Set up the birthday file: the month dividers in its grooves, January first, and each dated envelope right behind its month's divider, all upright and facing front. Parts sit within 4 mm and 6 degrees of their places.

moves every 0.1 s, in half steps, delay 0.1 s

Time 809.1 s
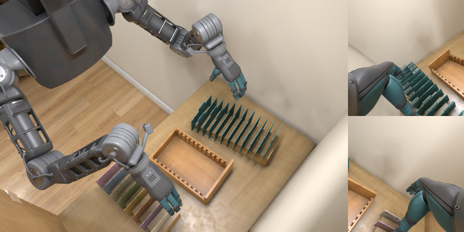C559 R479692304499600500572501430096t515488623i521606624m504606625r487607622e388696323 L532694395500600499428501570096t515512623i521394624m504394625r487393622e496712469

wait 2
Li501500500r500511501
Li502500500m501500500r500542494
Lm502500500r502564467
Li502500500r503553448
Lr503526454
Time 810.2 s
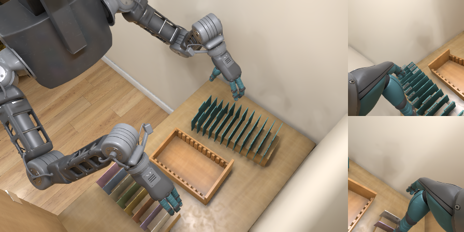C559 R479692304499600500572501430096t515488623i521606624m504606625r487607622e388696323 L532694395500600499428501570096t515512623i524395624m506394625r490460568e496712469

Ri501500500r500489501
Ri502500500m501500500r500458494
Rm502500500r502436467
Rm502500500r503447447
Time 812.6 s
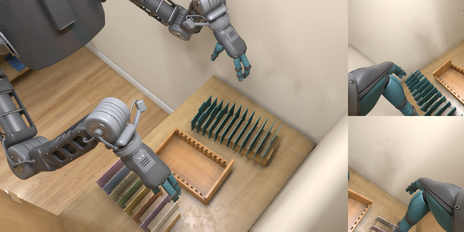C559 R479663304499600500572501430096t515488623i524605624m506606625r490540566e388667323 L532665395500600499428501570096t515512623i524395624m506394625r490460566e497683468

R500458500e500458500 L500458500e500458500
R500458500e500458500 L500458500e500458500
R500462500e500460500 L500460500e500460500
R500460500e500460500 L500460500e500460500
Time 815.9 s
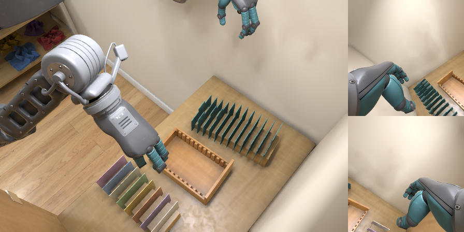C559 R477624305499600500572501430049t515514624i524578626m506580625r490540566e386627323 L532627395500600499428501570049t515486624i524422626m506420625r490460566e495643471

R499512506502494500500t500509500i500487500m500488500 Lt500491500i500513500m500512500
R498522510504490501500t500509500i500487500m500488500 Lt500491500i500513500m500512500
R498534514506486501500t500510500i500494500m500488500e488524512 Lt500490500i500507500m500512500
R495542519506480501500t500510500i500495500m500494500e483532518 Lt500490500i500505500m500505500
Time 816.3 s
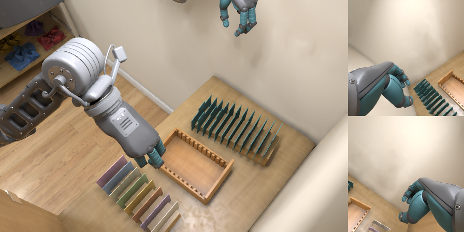C559 R477627307499600502575502434023t515526624i524562626m506565626r490540566e384630324 L532627395500600499428501570023t515475624i524438626m506435626r490460566e495643471

R494552525508476499500t500504500m500496500e476538523 Lt500498499i500503499
R490558529509474497500t500504500e470542524 Lt501489496i499508497m500506497r500499498
R487566532511470496500t500503499i500497499m500497499e465546529 Lt500499499i500502499m500502499r500499500
R482570538511468496500t500502500i500500499m500499500e460548534 Lt501488497i499505499m500506498r500500498
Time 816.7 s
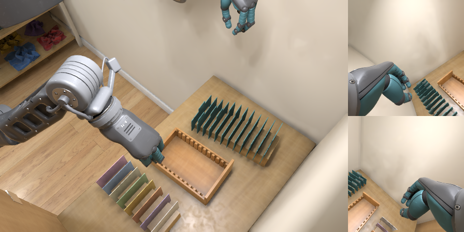C559 R476638312499600507586505449011t515533625i524559626m506560626r490540566e378639329 L532627395500600499428501570007t516465623i523445624m506442624r490460565e495643471

R480572541511468492500t500501500e456550540 Lt502480493i498508497m500508496r500500497
R475574545512466490500i500501500e449552545 Lt503474489i497512495m500512494
R471574546510466487500e444550548 Lt499509504i501494502m500496503r500500502
R466570548509468483500e439548553 Lt499511505m500493504
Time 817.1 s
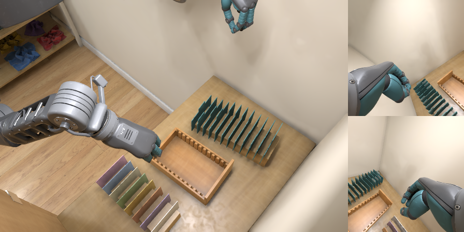C559 R471653321502599516596502471009t515534624i524559625m506559626r490540566e368649338 L532627395500600499428501570000t516454620i522447624m506448621r490460563e495643471

R460570549509472481500e432546559 Lt499511504
R456566548507474479500e428540562
R453562545506476477500e425534566
R449556543504480476500e423528567
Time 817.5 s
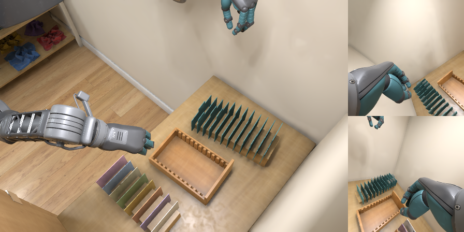C559 R463667332513597522599489491009t515534624i524559625m506559626r490540566e353658351 L532626395500600499428501570009t515465624i524441626m506441625r490460566e495643471

R445552540502484476500e423520569
R442546536500488476500e420512571
R441542531497492477500e420504571
R437538527495496479500e421498569
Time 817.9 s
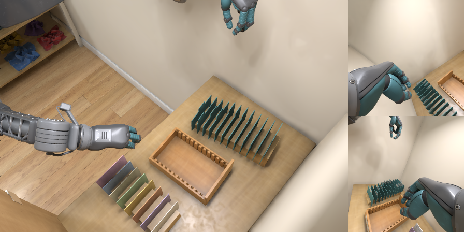C559 R452677340527593525596472501009t515534624i524559625m506559626r490540566e337661365 L532626395500600499428501570009t515465624i524441626m506441625r490460566e495643471

R438532523493500479500e423492565
R436528519493502481500e426486564
R439524515490504484500e432478561
R439522513490506488500e437474555
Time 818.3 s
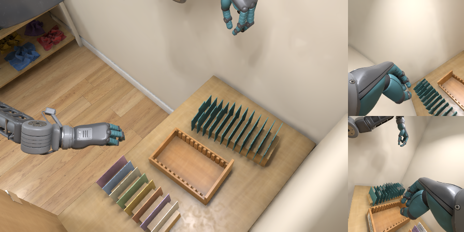C559 R440683344540589521591458503009t515534624i524559625m506559626r490540566e321658379 L532626395500600499428501570009t515465624i524441626m506441625r490460566e495643471

R442518509489506490500e442472552
R445516506489508492500e446472546
R449510504489508494500
R453510505488506496500
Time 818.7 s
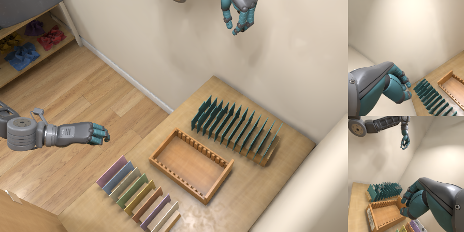C559 R428687346547587511588452501009t515534624i524559625m506559626r490540566e310652388 L532627395500600499428501570009t515465624i524441626m506441625r490460566e495643471

R459506502488506496500
R464506501492506497500
R472504500494504499500
R480504499494502499500
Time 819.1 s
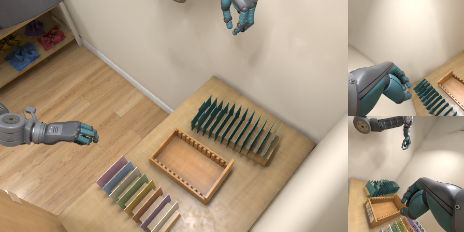C559 R421688346550587504587450501009t515534624i524559625m506559626r490540566e305648393 L532626395500600499428501570009t515465624i524441626m506441625r490460566e495643471

R488502500496502499500
R492502501
hold
R500500500
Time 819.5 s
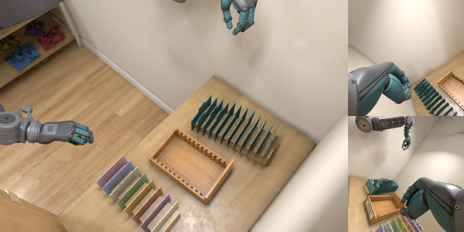C559 R417688346550586501586450501009t515534624i524559625m506559626r490540566e303646395 L532626395500600499428501570009t515465624i524441626m506441625r490460566e495643471

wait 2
L502502500
L507514497
L511536492498496502500
L518564487493494503500
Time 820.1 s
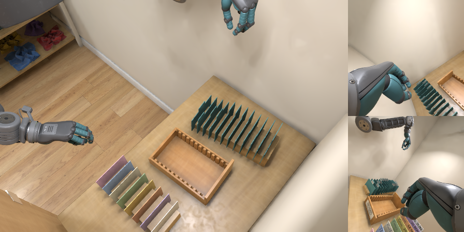C559 R417688346550587501587450501009t515534624i524559625m506559626r490540566e303646395 L533628395500600499428501569009t515465624i524441626m506441625r490460566e494644472

L524592487493492503500e454536523
L528618492494490501500e443542530
L527642498494490501500e433544538
L521658511494488499500e426542545
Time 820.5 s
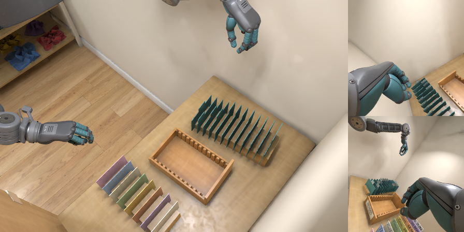C559 R417688345550587501587450501009t515534624i524559625m506559626r490540566e303646395 L538649393499600495424502565009t515465624i524441626m506441625r490460566e483652478

L513666524497488495500e420536549
L501668536499490494500e418530550
L491662547501494494500e420522549
L482646552503494494500e426516545
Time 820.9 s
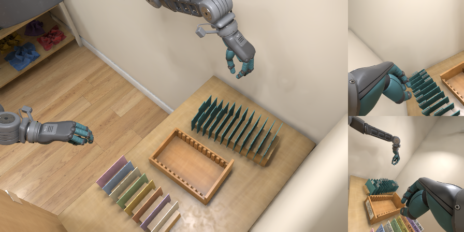C559 R417688346550587501587450501009t515534624i524559625m506559626r490540566e303646395 L540683398501600494419505559009t515465624i524441626m506441625r490460566e466658488

L478622551503496494500e437510539
L477596543503498496500e451506531
L483564532503500496500e464502521
L489534517
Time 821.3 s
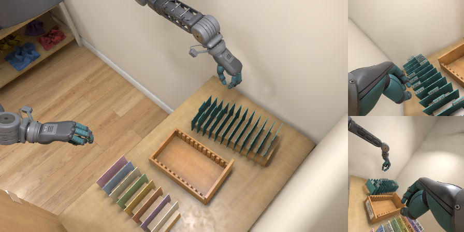C559 R417688346550587501587450501009t515534624i524559625m506559626r490540566e303646395 L536706409504600496418506557009t515465624i524441626m506441625r490460566e456659494

hold
hold
hold
hold
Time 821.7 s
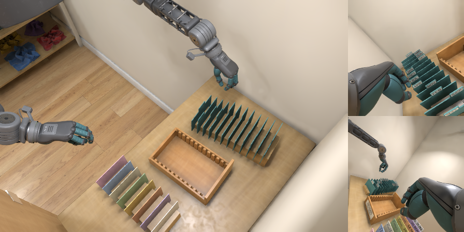C559 R417688346550587501587450501009t515534624i524559625m506559626r490540566e303646395 L535709410505600496419506558009t515465624i524441626m506441625r490460566e455659495

hold
B507500500
B520500500
B537500500
L505498497 B550500500
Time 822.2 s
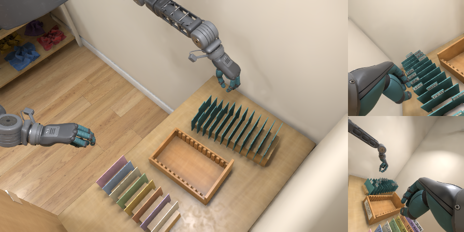C559 R422688341550587501587450501009t515534624i524559625m506559626r490540566e308646390 L540709405505600496419506558009t515465624i524441626m506441625r490460566e460659490

B557500500
B556500500
B550500501
B538500501
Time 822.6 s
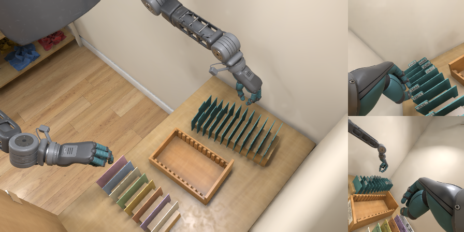C559 R439688324550586501586450501009t515534624i524559625m506559626r490540566e324646374 L557709389505600496418506558009t515465624i524441626m506441625r490460566e476659474

B521500500
hold
hold
hold
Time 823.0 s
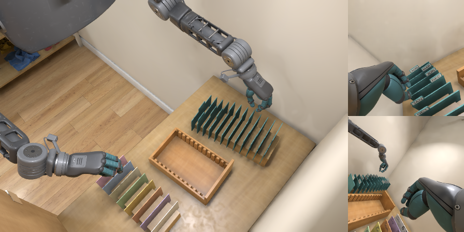C559 R443688321550587501587450501009t515534624i524559625m506559626r490540566e328646370 L560709385505600496418506558009t515465624i524441626m506441625r490460566e481659470

hold
hold
hold
L500520500
L500538500
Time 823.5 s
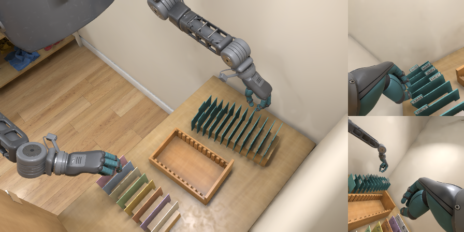C559 R443688321550587501587450501009t515534624i524559625m506559626r490540566e328646371 L560709385505600496418506558009t515465624i524441626m506441625r490460566e480659470

L498540500
L500526498
L500514500
L500504500
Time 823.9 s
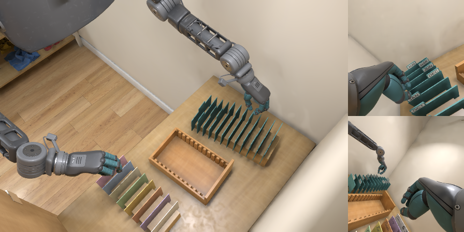C559 R443688321550587501587450501009t515534624i524559625m506559626r490540566e328646371 L560716385505600496418506558009t515465624i524441626m506441625r490460566e479660469

hold
hold
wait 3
L503522505
L507540509
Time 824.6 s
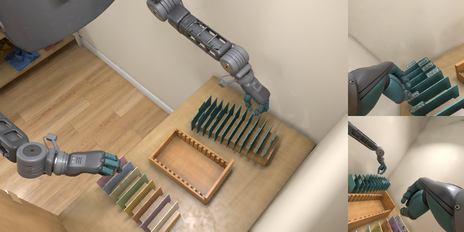C559 R443688321550587501587450501009t515534624i524559625m506559626r490540566e328646371 L560717385505600496418506558009t515465624i524441626m506441625r490460566e479660469

L505542507
L504530503t500495500i500506500m500505500
L500518500
Li500507500m500505500
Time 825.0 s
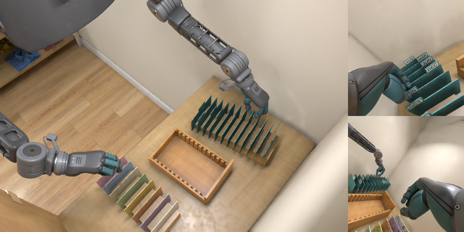C559 R443688321550587501587450501009t515534624i524559625m506559626r490540566e328646371 L561724387505600496419506558005t515464624i524443626m506443626r490460566e480660468

L500502500t500496500i500505499m500505500
Lt500498499i499503499m500501499
Lt501493497i499504498m500502498r500500498
Lt501489495i498505497m500503497r500500497
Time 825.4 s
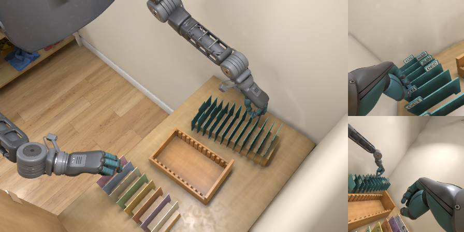C559 R443688321550587501587450501009t515534624i524559625m506559626r490540566e328646371 L561725387505600496419506558000t515462625i524447626m506447625r490460566e480660468

Lt502488496m500504498
Lt501490497i498506498r500500497
L500488500r500500497
L500466500
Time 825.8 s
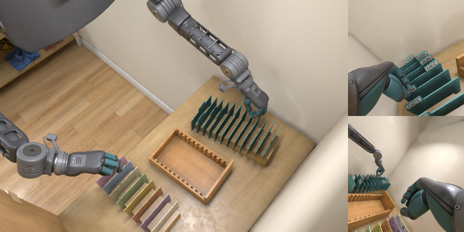C559 R443688321550587501587450501009t515534624i524559625m506559626r490540566e328646371 L561725387505600496418506558000t515460624i524447626m507446625r490460563e480660468

L500438500r500500497
L500414500
L496400499r500499497
L488394498
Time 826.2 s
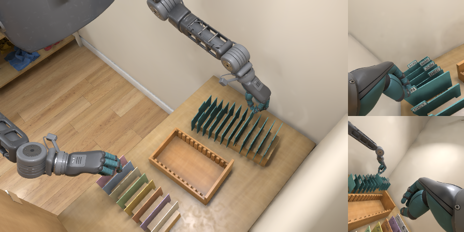C559 R443688321550587501587450501009t515534624i524559625m506559626r490540566e328646371 L561711387505600496418506558000t515460624i523447626m507447625r490460559e480659471

L464408495
L431432489502502498500r500499498
L403460485
L391478483502502498500
